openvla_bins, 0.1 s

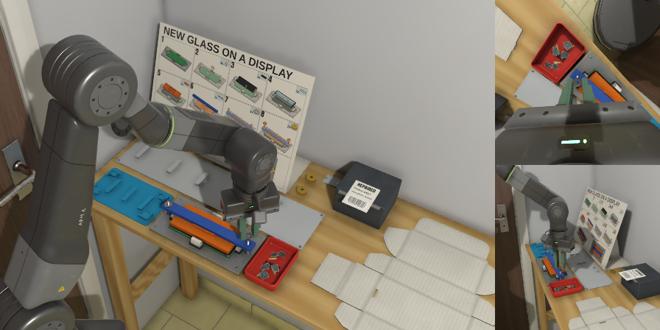R 2 141 1261, -2 72 69, -96 17 -22, 16. Camera 1051, 2 -72 -69

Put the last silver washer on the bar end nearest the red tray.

128 131 131 128 128 128 31
